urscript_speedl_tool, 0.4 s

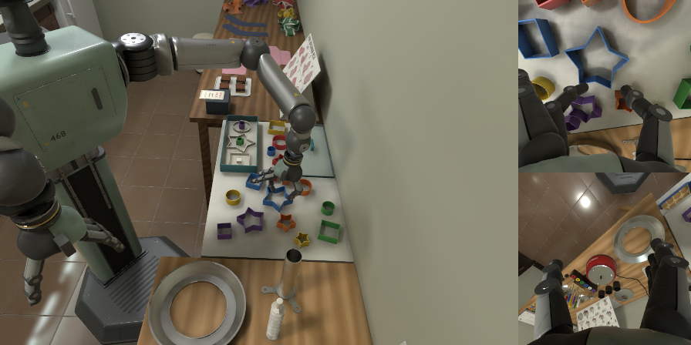R -309 541 288, 0 100 0, 62 0 79, 126, tips 0 -75 145, 23 74 147, 0 74 147, -23 74 147. L 120 819 732, -11 99 -1, 87 9 -48, 48, tips 0 34 145, 23 -103 129, 0 -32 147, -23 -103 129. Base. Camera 896, 3 70 71, 100 -5 0

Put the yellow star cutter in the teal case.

speedl(in_tool([0.000, -0.001, 0.000, 0.00, 0.00, 0.00]), a=5) # right
rq_move(0) # right
set_thumb([0.000, 0.000, 0.000]) # right
set_index([0.000, 0.000, 0.000]) # right
set_middle([0.000, 0.000, 0.000]) # right
set_ring([0.000, 0.000, 0.000]) # right
speedl(in_tool([-0.140, 0.190, -0.011, -0.02, 0.06, -0.26]), a=5) # left
rq_move(157) # left
set_thumb([0.000, 0.000, 0.000]) # left
set_index([0.000, 0.000, 0.000]) # left
set_middle([0.000, 0.000, 0.000]) # left
set_ring([0.000, 0.000, 0.000]) # left
set_base([0.000, 0.000, 0.000])
